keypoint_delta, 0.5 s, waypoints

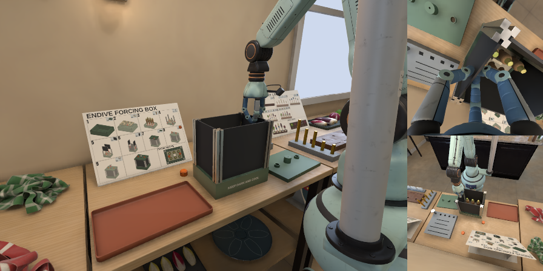R 198 209 770, 1 100 0, -88 0 -48, 0, tips 0 -9 146, 5 5 145, -5 4 146. Base. Camera 449, 0 34 94, 100 0 0

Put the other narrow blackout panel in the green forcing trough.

R500500500504500502497500498t500496500i502501500m497501500 B500500500
